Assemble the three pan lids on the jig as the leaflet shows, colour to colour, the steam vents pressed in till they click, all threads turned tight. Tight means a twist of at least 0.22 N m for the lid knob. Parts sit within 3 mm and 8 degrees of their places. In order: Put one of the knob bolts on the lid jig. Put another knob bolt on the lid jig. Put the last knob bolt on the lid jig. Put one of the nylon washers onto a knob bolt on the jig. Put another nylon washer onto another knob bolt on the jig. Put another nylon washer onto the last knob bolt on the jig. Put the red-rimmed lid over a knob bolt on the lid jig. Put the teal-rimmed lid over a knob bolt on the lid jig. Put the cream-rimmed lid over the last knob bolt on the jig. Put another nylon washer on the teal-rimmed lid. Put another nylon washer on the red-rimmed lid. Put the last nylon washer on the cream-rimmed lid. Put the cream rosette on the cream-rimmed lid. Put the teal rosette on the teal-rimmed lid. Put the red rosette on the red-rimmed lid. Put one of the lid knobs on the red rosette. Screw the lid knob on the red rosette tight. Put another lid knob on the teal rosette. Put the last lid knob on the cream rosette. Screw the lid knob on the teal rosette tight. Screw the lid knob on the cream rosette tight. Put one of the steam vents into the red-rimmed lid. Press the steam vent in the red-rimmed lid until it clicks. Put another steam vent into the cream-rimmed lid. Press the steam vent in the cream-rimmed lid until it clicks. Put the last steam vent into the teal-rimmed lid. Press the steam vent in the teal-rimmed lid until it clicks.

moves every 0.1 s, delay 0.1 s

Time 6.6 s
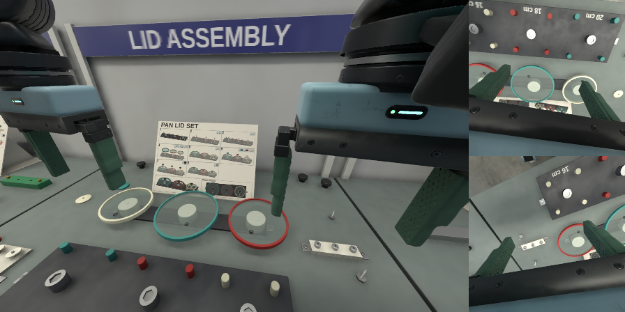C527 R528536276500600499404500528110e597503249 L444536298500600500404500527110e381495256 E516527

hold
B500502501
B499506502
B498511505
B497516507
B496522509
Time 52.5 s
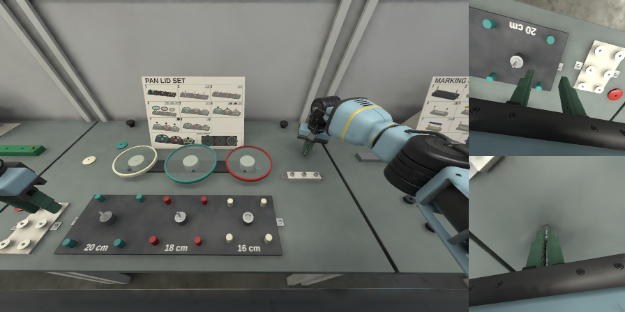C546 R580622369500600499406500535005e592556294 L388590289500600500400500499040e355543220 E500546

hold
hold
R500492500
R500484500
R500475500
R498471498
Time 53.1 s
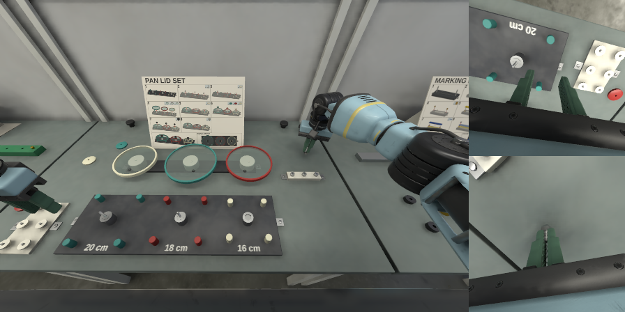C546 R580618369500600500406500535004e593554294 L388590289500600500400500499040e355543220 E500546

R489470488499496500500
R478472476499492500500
R470478468500490500500
R466485463500489500500
R464490461499488501500
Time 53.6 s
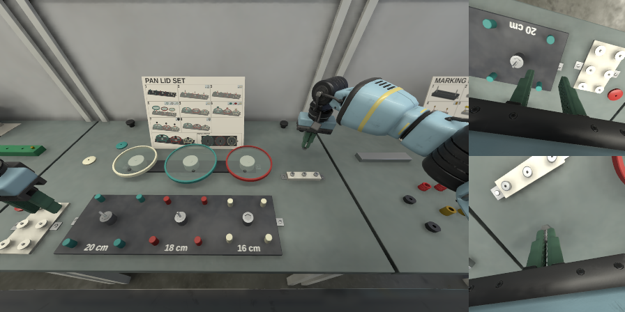C546 R569604358501600500403501523004e603547291 L388590289500600500400500499040e355543220 E500546

R464492460499488501500
R463494460499488500500
R462496460499487500500e502495499
R462498460499487500500
R463500460499488501500
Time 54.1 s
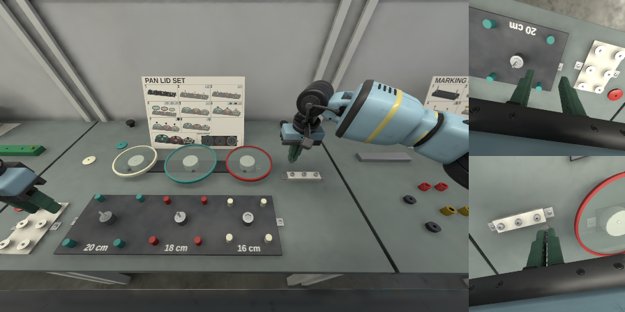C546 R550600336501600499400501500004e608545287 L388590289500600500400500499040e355543220 E500546

R463502460499488501500
R462504460499487500500
R462505460500487500500
R463507461500488500500
R464509461499488500500
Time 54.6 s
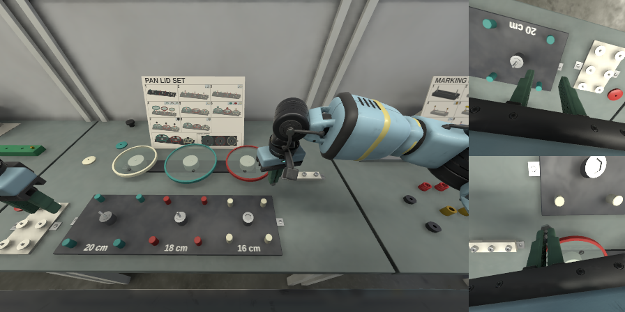C546 R530601315501600499403501477004e603546290 L388590289500600500400500499040e355543220 E500546

R465510461499488500500
R467511464500488501500
R472512470500490501500e476504508
R482513481499494500500
R492513492
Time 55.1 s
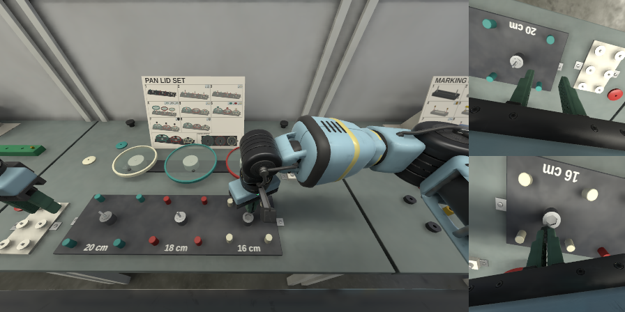C546 R513607296501600499410500457004e590549296 L388590289500600500400500499040e355543220 E500546

R498509497
hold
R500500500
hold
hold
R500502501501500500500
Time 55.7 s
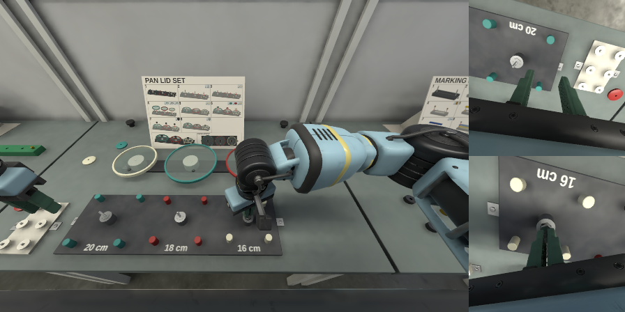C546 R512610295501600498410500457004e588551296 L388590289500600500400500499040e355543220 E500546

R500505501
R500507500
R500506500
R500504500
hold
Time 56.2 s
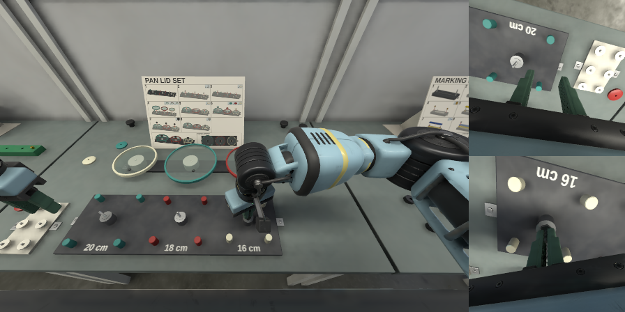C546 R512613295501600499410500457004e588552296 L388590289500600500400500499040e355543220 E500546

hold
hold
R500501500
R500502500
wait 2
R500501500500500500512
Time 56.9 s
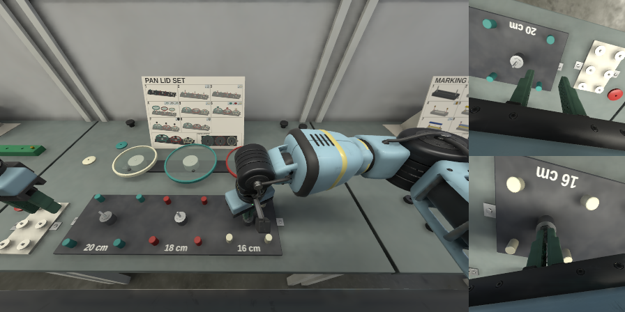C546 R512614295501600499410500457004e588553296 L388590289500600500400500499040e355543220 E500546

hold
hold
hold
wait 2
R500492500 L490506496500500500497
R500483500 L478513492
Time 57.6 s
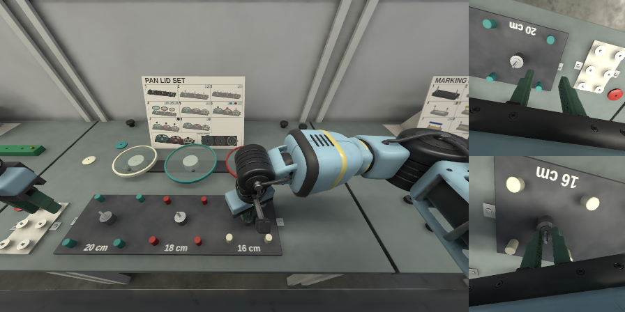C546 R512614295501600499410500457016e588553296 L388590289500600500400500499039e355543220 E500546

R500478500 L467520488
R499478500 L460524486
R500482500 L457526485
R500488499 L457525485
R500494500 L461524486
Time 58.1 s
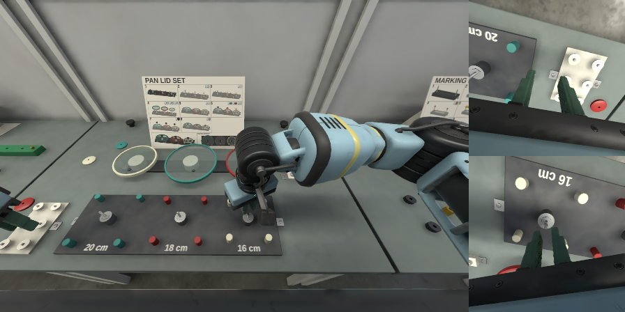C546 R512603295501600499410500457016e588548296 L368602282500600500400500499037e355542207 E500546

L467522488e502501489
L480520493e501502494
L492516497e500502500
L498509499
hold
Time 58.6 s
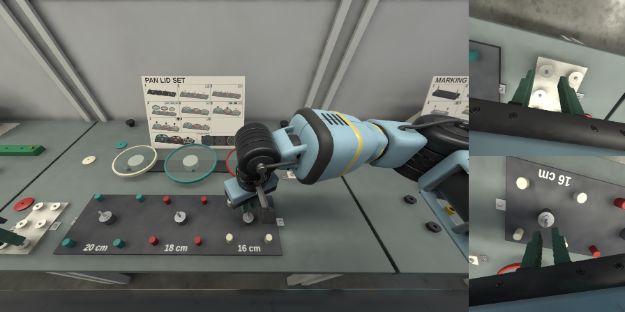C546 R511602295501600499410500457016e588547296 L356613277500600500400500499037e356542202 E500546

hold
hold
hold
L500500500499500500500
L501504500
L501512501
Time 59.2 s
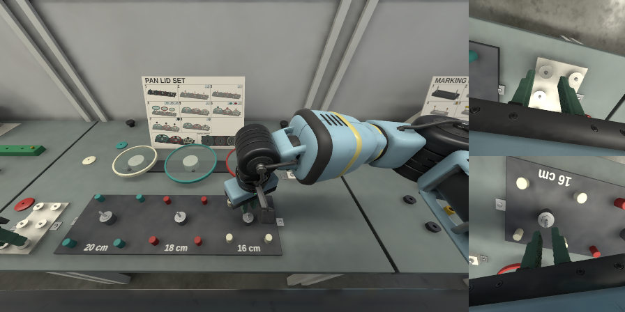C546 R511602295501600499410500457016e588547296 L356613277500600499400500499037e356542202 E500546

L501516501
L500515501
L500510500
hold
L500501500
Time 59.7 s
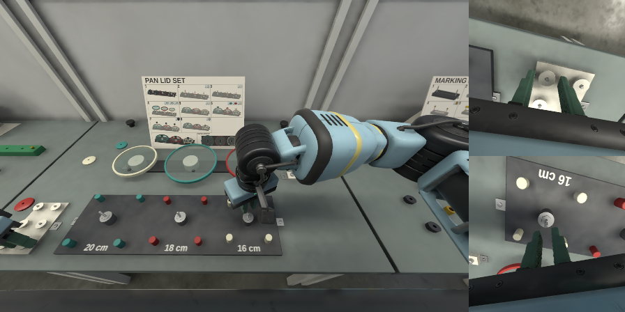C546 R511602295501600499410500457016e588547296 L356620278500600499400500499037e356543204 E500546

L500500500500501500463
hold
L500500500
hold
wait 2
R513495500500502500500 L500492500
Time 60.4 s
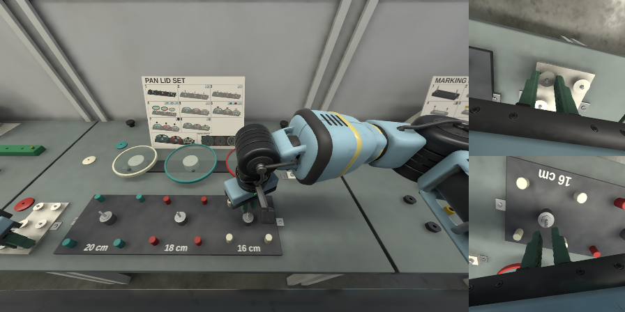C546 R511602295501600499410500457016e588547296 L356620278500600499400500500025e356543205 E500546

R527489501500505500500 L501484500
R540485501500508501500 L505476500
R549484501500509500500 L511474501
R554485501500510500500 L527477503
R554489502500510500500e549492468 L543482505e499504507
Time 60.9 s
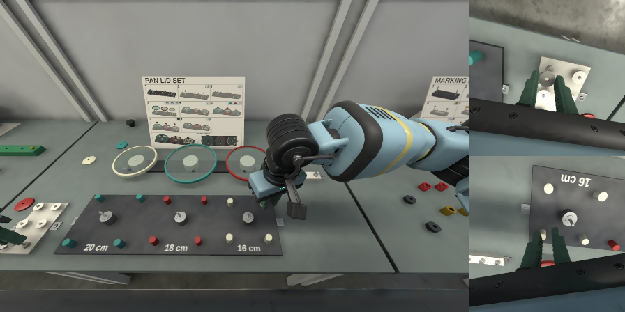C546 R527596295500600499406500466016e604544290 L359611278500600499400500500025e356542203 E500546

R555493501500511499500 L552486506500500500500
R555496501499511499500 L554489506
R555500502499511500500 L554491506
R555504502500510500500 L553492507
R551506501500509499500 L553493512
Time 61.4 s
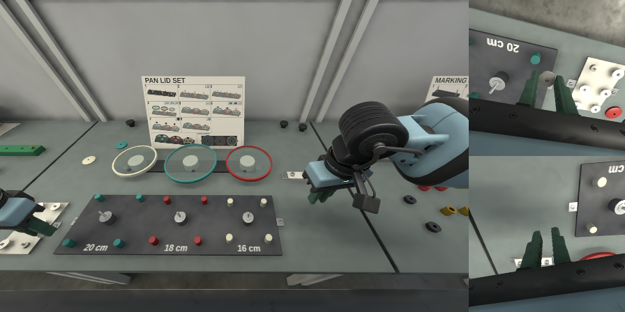C546 R557593296500600499401500486016e629543269 L385603281499600499400499500025e355543211 E500546

R545506501500508499500 L552494516500500500500
R534504502500507500500e516498471 L551495518
R522503501500505500500 L551496518e510502554
R510501500 L552496516
R503501500 L553497513
